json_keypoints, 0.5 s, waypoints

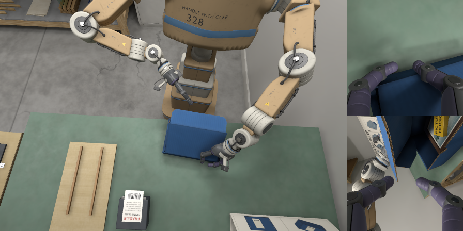R 415 -26 187, 61 74 -29, -41 -1 -91, 32, tips 0 -25 146, 0 24 147. L 638 100 66, 42 -35 -84, -18 -94 31, 22, tips 0 20 147, 0 -18 147. Base. Camera 680 -45 824, -29 -5 -96, -19 98 1
{"right": {"points": [341.3, -114.4, 221.8, 425.8, -25.9, 211.3, 404.2, -26.5, 163.5], "thumb": [0.0, -24.9, 146.0], "index": [0.0, 24.1, 147.0]}, "left": {"points": [587.9, 141.9, 166.2, 634.7, 80.2, 72.2, 642.0, 119.1, 59.5], "thumb": [0.0, 19.7, 146.6], "index": [0.0, -18.5, 146.6]}, "base": [0.0, 0.0, 0.000]}

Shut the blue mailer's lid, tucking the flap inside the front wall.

{"right": {"points": [407.5, -59.1, 306.5, 478.7, 17.3, 242.0, 435.0, 15.8, 213.1], "thumb": [0.0, -24.6, 145.5]}, "left": {"points": [587.7, 142.3, 165.8, 634.6, 80.6, 71.8, 642.0, 119.6, 59.1], "thumb": [0.0, 20.0, 146.1]}, "base": [-0.1, -0.2, 0.000]}
